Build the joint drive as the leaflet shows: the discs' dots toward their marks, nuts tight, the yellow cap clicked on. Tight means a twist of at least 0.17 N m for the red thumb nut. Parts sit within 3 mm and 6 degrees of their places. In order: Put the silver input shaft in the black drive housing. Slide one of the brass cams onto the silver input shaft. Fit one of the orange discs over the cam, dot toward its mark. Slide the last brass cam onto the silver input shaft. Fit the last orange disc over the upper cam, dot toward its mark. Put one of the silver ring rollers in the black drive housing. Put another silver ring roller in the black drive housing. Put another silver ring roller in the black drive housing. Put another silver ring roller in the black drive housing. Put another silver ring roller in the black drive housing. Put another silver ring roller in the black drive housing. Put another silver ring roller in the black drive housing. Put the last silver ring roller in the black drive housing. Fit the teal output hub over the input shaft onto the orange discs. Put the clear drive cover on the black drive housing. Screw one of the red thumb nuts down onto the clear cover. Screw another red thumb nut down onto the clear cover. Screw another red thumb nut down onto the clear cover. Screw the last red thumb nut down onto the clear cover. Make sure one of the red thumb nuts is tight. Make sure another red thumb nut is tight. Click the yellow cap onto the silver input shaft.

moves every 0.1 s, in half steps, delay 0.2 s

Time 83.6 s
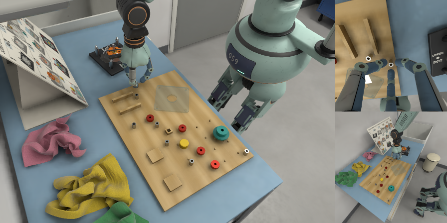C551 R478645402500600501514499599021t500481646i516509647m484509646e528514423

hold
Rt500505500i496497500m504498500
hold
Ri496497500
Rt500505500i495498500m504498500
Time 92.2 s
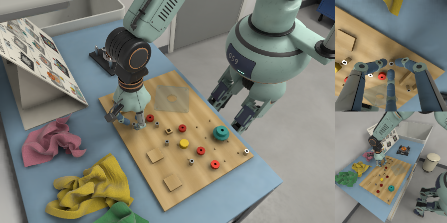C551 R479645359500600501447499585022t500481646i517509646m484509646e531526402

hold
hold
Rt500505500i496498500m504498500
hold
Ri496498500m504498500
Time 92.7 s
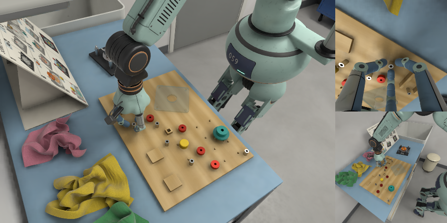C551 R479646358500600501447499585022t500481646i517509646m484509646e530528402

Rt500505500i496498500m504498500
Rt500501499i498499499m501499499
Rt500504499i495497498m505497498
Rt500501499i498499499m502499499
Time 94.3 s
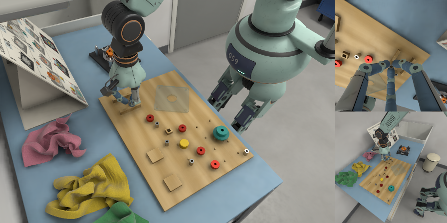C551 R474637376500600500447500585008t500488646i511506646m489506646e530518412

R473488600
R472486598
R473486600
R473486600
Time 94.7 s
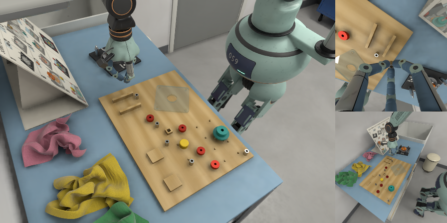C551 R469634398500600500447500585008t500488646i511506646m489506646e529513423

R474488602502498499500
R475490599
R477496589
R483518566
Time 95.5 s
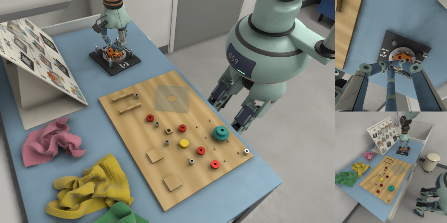C551 R459634434501600500446500584008t500488646i511506646m489506646e523513440

hold
hold
hold
R499504498
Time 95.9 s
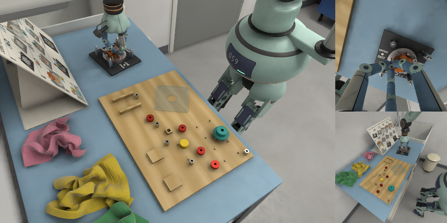C551 R459638435501600501446500584008t500488646i511506646m489506646e522515440

R499506498
R501506497
R502504499
hold
R499502503
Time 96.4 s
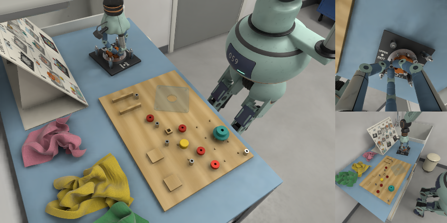C551 R459639434501600501446500584008t500488646i511506646m489506646e521515440

hold
R498500501
R499500498
hold
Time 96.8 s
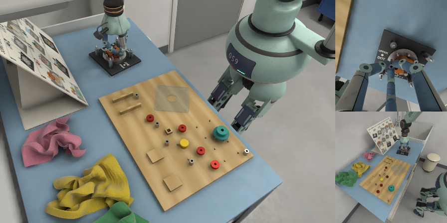C551 R459639434501600501446500584008t500488646i511506646m489506646e521516440

R500504500
R500504500
R500504500
hold
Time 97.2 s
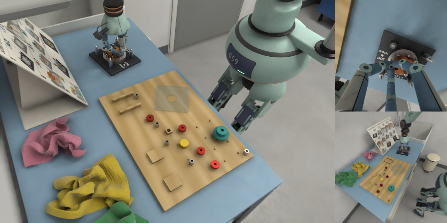C551 R459640434501600501446500584008t500488646i511506646m489506646e521516440

hold
hold
Rt500502499i498500499m502500499
R500502500t500501500i499500500m501500500
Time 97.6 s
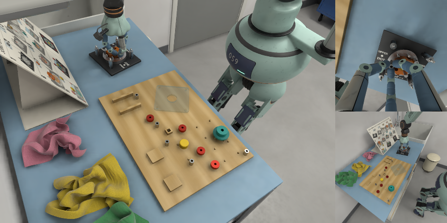C551 R459640434501600501446500584008t500488646i511506646m489506646e521516440

Rt500498500i502501500m498501500
Rt500496500i503501500m497501500
hold
Rt500497500
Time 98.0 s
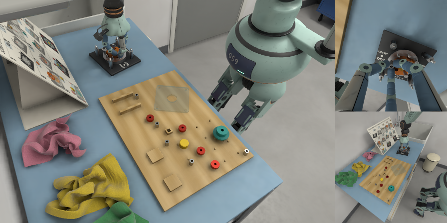C551 R459641434501600501446500584011t500487646i512507646m488507646e520516440

Ri501501500m499501500
R500490500t500497500i503502500m498502500
R502476499t500497500m498502500
R503460496
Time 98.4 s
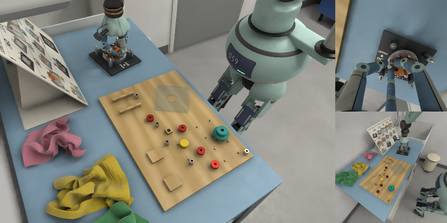C551 R459640434501600501446500584016t500484646i514508646m486508646e520516440

R504448491500498500500
R514458470500494500500
R525484440500486500500
R534508419500482500500
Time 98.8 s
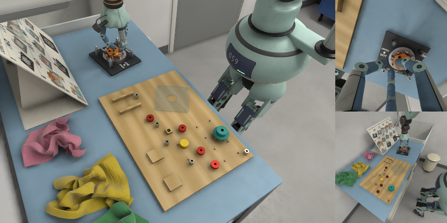C551 R460631433500600501445499584022t500481646i516509646m484509646e524512440

R537518411500482500500
R538520410500482500500
R537522411499482498500
R537522411497482499500
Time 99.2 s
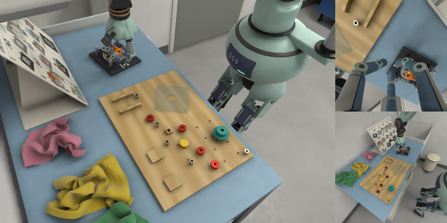C551 R467633415500600501435499576022t500481646i517509646m484509646e528510432

R536522413498482501500
R534520423500482500500
R527520436500486500500
R518518457497492499500
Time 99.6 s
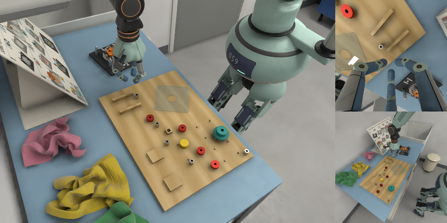C551 R475637396500600501425499566022t500481646i517509646m484509646e530512423

R508518477497496499500
R503514492
hold
hold
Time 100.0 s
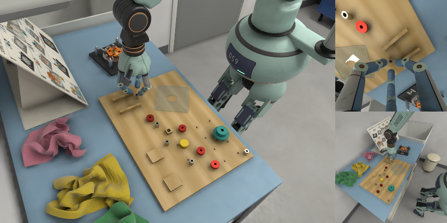C551 R478641388500600501421500562022t500481646i517509646m484510646e530514417

R500502500
R500510500500498500500
R500520500
R502522499
R503518501
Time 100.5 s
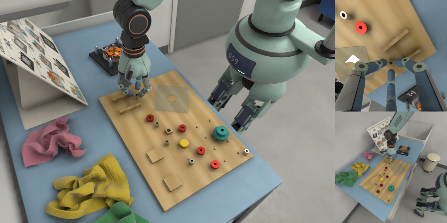C551 R479643388500600500421500561022t500481646i517509646m484510646e530515417

hold
hold
hold
Rt500504500i496498500m503498500
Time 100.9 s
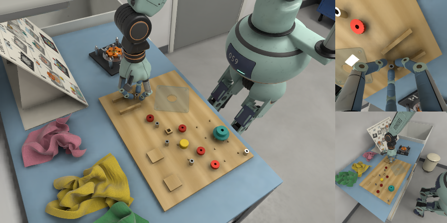C551 R479646388500600500421500561022t500481646i517509646m484510646e528517416

hold
Rt500504500m503498500
Rt500504500i496498500m504498500
Rt500504500i496498500m504498500
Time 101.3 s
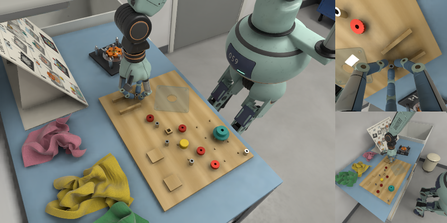C551 R479646388500600500421500561016t500484646i514508646m486508646e528517416

Rt500499500i499500500m500499500
Rt500503499i495497498m504497498
Rt500503498
hold
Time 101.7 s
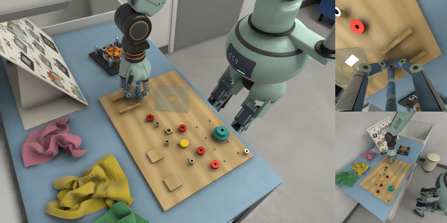C551 R479646388500600500421500561011t500487646i511507647m488507647e529517416

Rm504498498
hold
hold
R498484501
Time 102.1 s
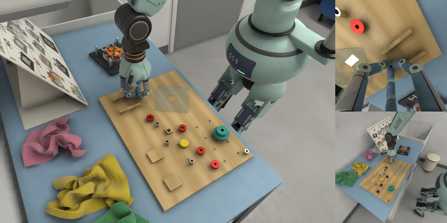C551 R479646388500600500421500561009t500488646i510506646m489506646e528517416

R493464508
R477456534
R460458562
R446464578
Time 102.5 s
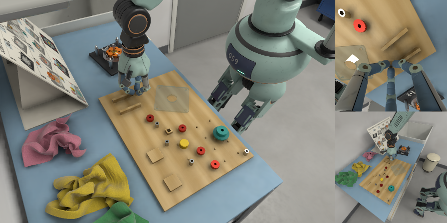C551 R478641390500600500421500561009t500488646i510506646m489506646e530515417

R442472587
R437474592
R437474592
R439474591
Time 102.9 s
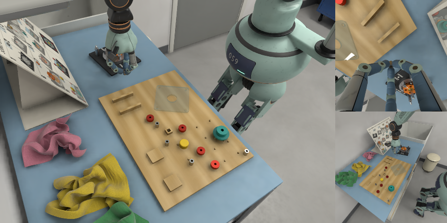C551 R466634407500600500421500561009t500488646i510506646m489506646e528513426

R439476591
R443486584
R450502573503498501500
R470528545
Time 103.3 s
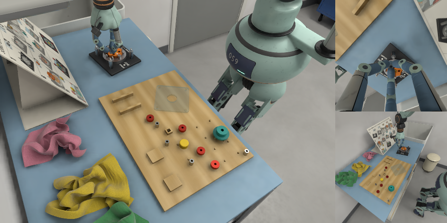C551 R453629427500600500421501561009t500488646i510506646m489506646e523514436

R487546518
R496544502
R500530500
R500514500
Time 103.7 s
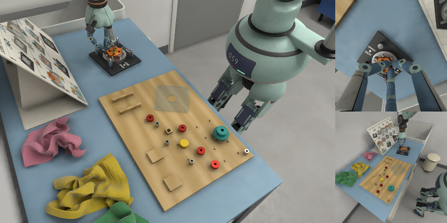C551 R447635435501600501420500561009t500488646i510506646m489506646e517520441

R502506499
hold
Ri496499497
R500500500
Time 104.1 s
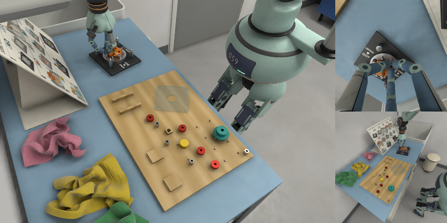C551 R447638435500600501420500561009t500488646i510506646m489506646e516522441

R500504500
R500506500
R500506500
R500504500
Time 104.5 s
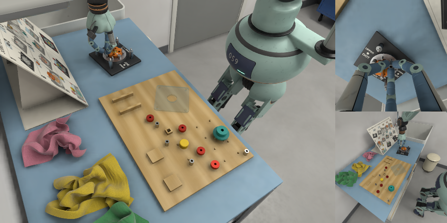C551 R447639435500600501420500561009t500488646i510506645m489506646e516522440

hold
hold
R501500502
hold
R498502501
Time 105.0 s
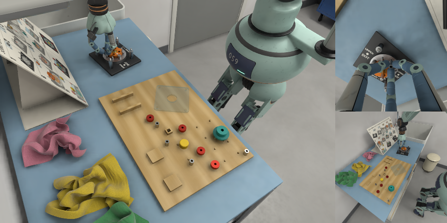C551 R447639435500600501420500561009t500488646i510506645m489506646e516523440

Ri497498499
R500504500
R502504499
hold
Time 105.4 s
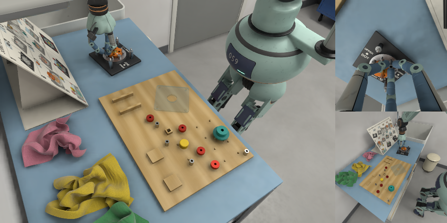C551 R447640435500600501420500561009t500488646i510506645m489506646e515523441

hold
hold
R500502500t500501500i498499499m502499499
Rt500501500i499500500m501500500
R500502500t500498500i502501500m498501500
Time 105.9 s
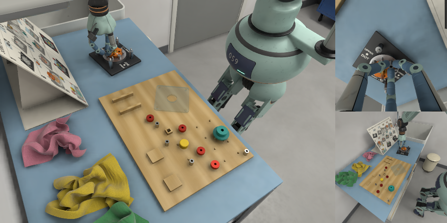C551 R447640435500600501420500561009t500488646i510506646m489506646e515523440

Rt500497500m498501500
Ri502501500
hold
Rt500499500i502501500m498501500
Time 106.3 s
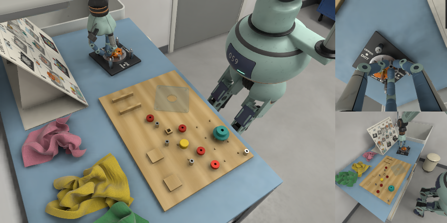C551 R447641435500600501420500561012t500486646i511507646m488507646e515523440

R500490500t500497500i504502500m497502500
R500474500
R503456496500502500500i503501501
R508446489
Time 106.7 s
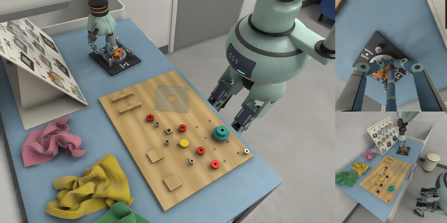C551 R447640435500600501420500561016t500484646i513508646m486508646e515523440

R521456466500504500500
R542482437499508498500
R554502418499512498500
R557510411500512500500
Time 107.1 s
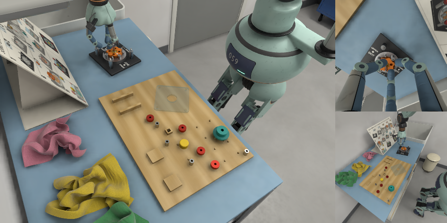C551 R449630432500600501422499562021t500482646i516509647m484509646e520517439

R557512411500512500500
R556514414500512500500
R558514413499512498500
R559512410497512499500
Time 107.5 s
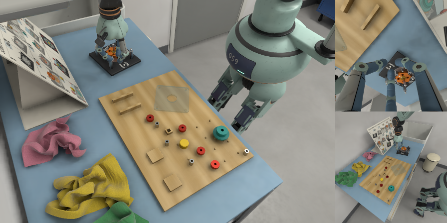C551 R461631413500600501427499569021t500482646i517509647m484509646e526513431

R557512411498512501500
R557514411500512500500
R557514411499512498500
R558514413499512498500
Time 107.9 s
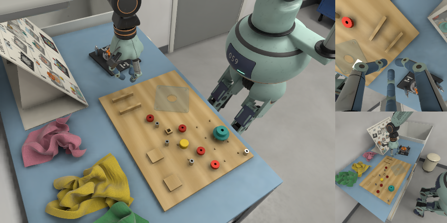C551 R474634394500600501434499575021t500482646i517509647m484509646e531511421

R558514413499510498500
R558512413498510501500
R551512421498510501500
R544514434499510498500
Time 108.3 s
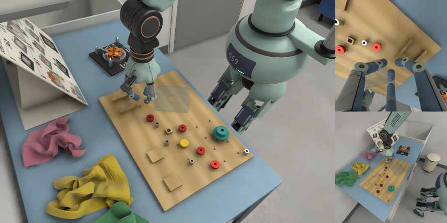C551 R486637375500600501441499580021t500482646i517509647m484509646e536513412

R529516456499506498500
R515516476
R505514493498502501500
hold
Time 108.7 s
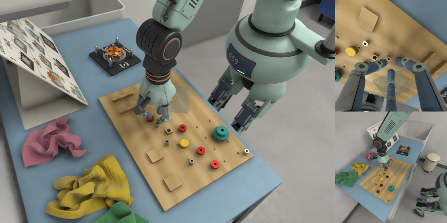C551 R496640361500600501446499584021t500482646i517509647m484509646e539516404

R500500500500500500500
hold
R500500500
R500506500
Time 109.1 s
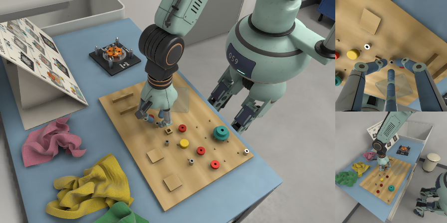C551 R496642360500600501447499585021t500482646i517509647m484509646e539516403

R500516500
R498522501
R498520501
R498512501
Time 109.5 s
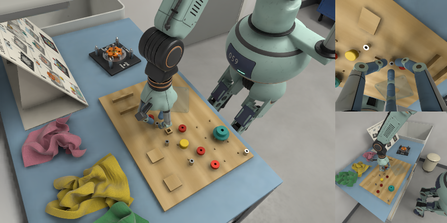C551 R496644360500600501447499585021t500482646i517509647m484509646e539517402

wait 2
Ri498499500
Rt500504501i495497500m503498501
hold
Rt500505500i495497499m504498500
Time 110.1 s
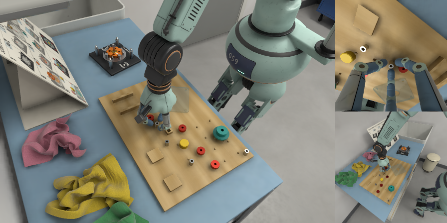C551 R496646360500600501447499585021t500482646i516509647m484509646e538519402

Rt500505500i496498500m505497500
Rt500504498i495497497m505497497
Rt500501500i499500500m501499500
Rt500503498i496498497m504498497
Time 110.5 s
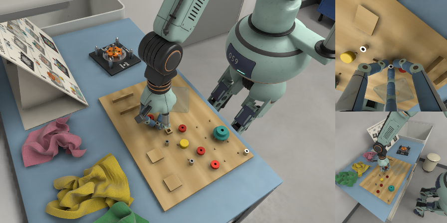C551 R496646360500600501447499585011t500487647i511506647m488507647e538519402

Rt500504498i496498498m505498498
hold
Rm505497498
hold
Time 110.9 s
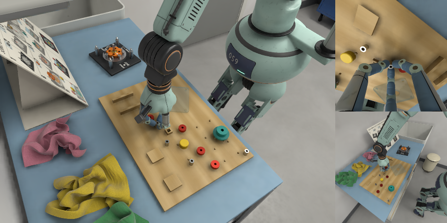C551 R496646360500600501447499585009t500488646i510506646m489506646e538519402

hold
R499484503
R496466509
R485462535
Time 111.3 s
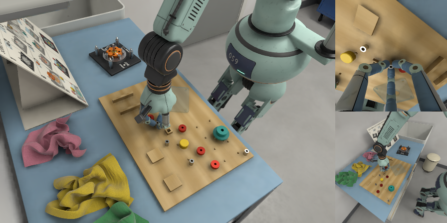C551 R496646360500600501447499585008t500488646i510506646m489506647e538519402

R474468566
R464476587
R458482597
R457486599
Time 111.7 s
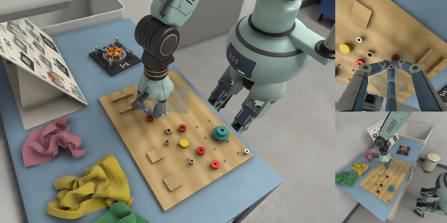C551 R493639367500600500447499585008t500488646i510506646m489506647e538513408

R458488601
R459488598
R459488598
R457488599
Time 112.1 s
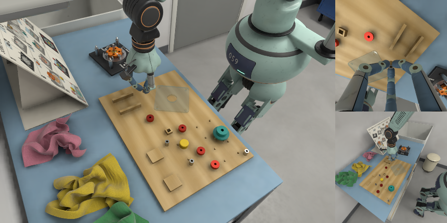C551 R484636389500600500447500585008t500488646i510506646m489506647e535509419

R457488599
R458486601
R458486601
R457488599
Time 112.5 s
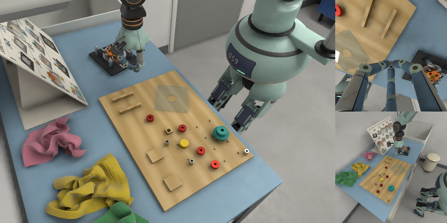C551 R475633410500600500447500585008t500488646i510506646m489506647e532507429

R458490597
R460492596
R462498590
R473520564
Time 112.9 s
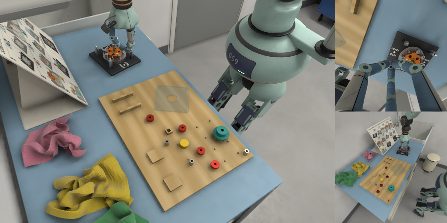C551 R466630432500600500447500585008t500488646i510506646m489506647e528508439

R486540534
R495540512
R498528501
R500516500
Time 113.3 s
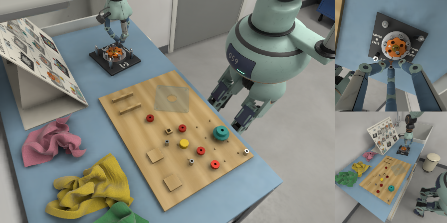C551 R460634446501600500447500585008t500488646i510506646m489506647e523512446

hold
R500500500
hold
hold
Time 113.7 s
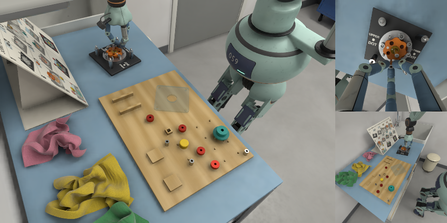C551 R460638447500600500447500585008t500488646i510506646m489506647e521514446

R499502498500498500500
R499504498
R500506500
hold
R501502502
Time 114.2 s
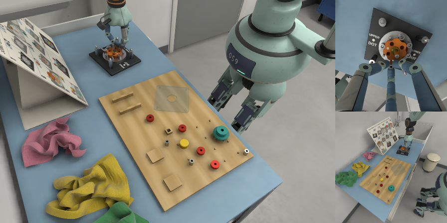C551 R460639446500600500446500584008t500488646i510506646m489506647e521514446

R500502500
R499502498
hold
hold
